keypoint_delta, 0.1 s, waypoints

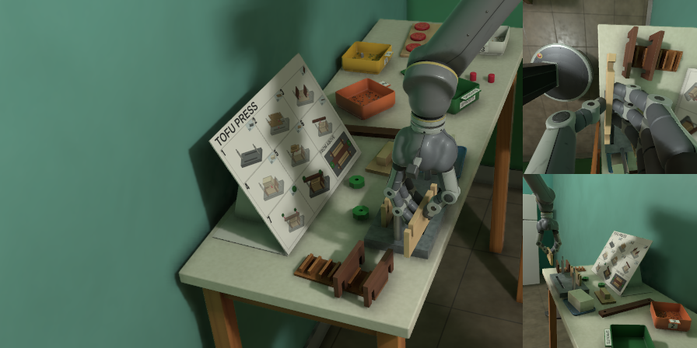R 198 861 1123, -7 100 0, -88 -6 47, 4, tips 0 -16 175, 30 12 178, 0 12 178, -30 12 178. Base. Camera 1015, -7 55 83, 99 12 0

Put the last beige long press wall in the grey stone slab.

R536509593496499501504500496t500525487i500488495m500487494r500487494 B501500500
